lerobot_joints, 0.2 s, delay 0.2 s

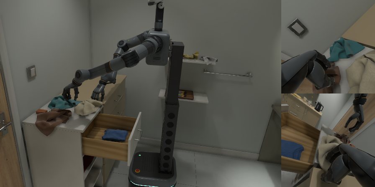R joints 70 17 -113 76 18 -13 72, 486 160 974, 2 7 -100, 42 90 7, 43, tips 16 17 124, 26 77 124, 6 77 125, -15 77 121. L joints 40 77 -65 93 69 -28 20, 617 390 1086, 0 0 -100, -97 26 0, 31, tips 17 -24 123, 26 -70 125, 6 -71 124, -15 -71 121. Torso joints 917. Base. Camera 37 1776 1735, 6 -92 -38, -99 -9 5
{"right_j1.pos": 70.4, "right_j2.pos": 17.0, "right_j3.pos": -113.5, "right_j4.pos": 76.3, "right_j5.pos": 18.5, "right_j6.pos": -13.1, "right_j7.pos": 71.9, "right_grip.pos": 45, "right_thumb_x.pos": 16.5, "right_thumb_y.pos": 16.9, "right_thumb_z.pos": 123.7, "right_index_x.pos": 26.3, "right_index_y.pos": 76.7, "right_index_z.pos": 124.4, "right_middle_x.pos": 5.6, "right_middle_y.pos": 76.5, "right_middle_z.pos": 125.0, "right_ring_x.pos": -15.2, "right_ring_y.pos": 76.8, "right_ring_z.pos": 121.2, "left_j1.pos": 40.3, "left_j2.pos": 77.5, "left_j3.pos": -65.0, "left_j4.pos": 93.0, "left_j5.pos": 68.8, "left_j6.pos": -27.7, "left_j7.pos": 19.7, "left_grip.pos": 32, "left_thumb_x.pos": 17.0, "left_thumb_y.pos": -23.5, "left_thumb_z.pos": 123.4, "left_index_x.pos": 25.7, "left_index_y.pos": -70.4, "left_index_z.pos": 124.5, "left_middle_x.pos": 5.6, "left_middle_y.pos": -70.8, "left_middle_z.pos": 124.5, "left_ring_x.pos": -14.7, "left_ring_y.pos": -70.9, "left_ring_z.pos": 121.0, "t1.pos": 916.8, "forward.pos": 0.0, "left.pos": 0.0, "turn_left.pos": 0.0}

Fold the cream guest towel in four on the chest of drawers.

{"right_j1.pos": 70.2, "right_j2.pos": 16.6, "right_j3.pos": -113.5, "right_j4.pos": 75.4, "right_j5.pos": 18.7, "right_j6.pos": -12.7, "right_j7.pos": 71.7, "right_grip.pos": 45, "right_thumb_x.pos": 16.4, "right_thumb_y.pos": 17.0, "right_thumb_z.pos": 123.7, "right_index_x.pos": 26.2, "right_index_y.pos": 76.8, "right_index_z.pos": 124.4, "right_middle_x.pos": 5.6, "right_middle_y.pos": 76.9, "right_middle_z.pos": 125.1, "right_ring_x.pos": -15.3, "right_ring_y.pos": 76.8, "right_ring_z.pos": 121.2, "left_j1.pos": 40.3, "left_j2.pos": 77.5, "left_j3.pos": -65.0, "left_j4.pos": 93.0, "left_j5.pos": 68.9, "left_j6.pos": -27.7, "left_j7.pos": 19.6, "left_grip.pos": 32, "left_thumb_x.pos": 17.1, "left_thumb_y.pos": -23.2, "left_thumb_z.pos": 123.5, "left_index_x.pos": 25.6, "left_index_y.pos": -70.5, "left_index_z.pos": 124.5, "left_middle_x.pos": 5.6, "left_middle_y.pos": -70.9, "left_middle_z.pos": 124.5, "left_ring_x.pos": -15.1, "left_ring_y.pos": -70.8, "left_ring_z.pos": 121.1, "t1.pos": 916.8, "forward.pos": 0.0, "left.pos": 0.0, "turn_left.pos": 0.0}
